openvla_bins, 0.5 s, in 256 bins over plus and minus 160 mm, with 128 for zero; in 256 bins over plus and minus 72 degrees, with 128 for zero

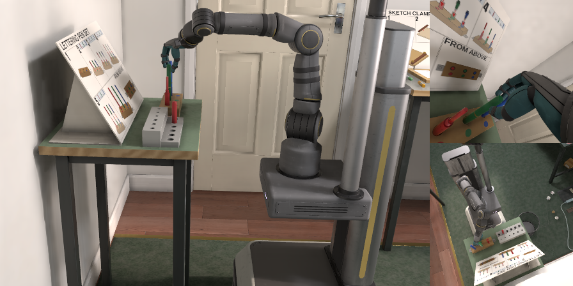R -144 -243 1504, -20 83 53, -61 -52 59, 23, tips 12 21 104, 18 57 106, 3 58 106. Base. Camera 472, 4 -93 -37

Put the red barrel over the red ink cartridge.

133 127 97 128 107 114 74 128 128 128 128 129 127 128 128 128 128 128 128
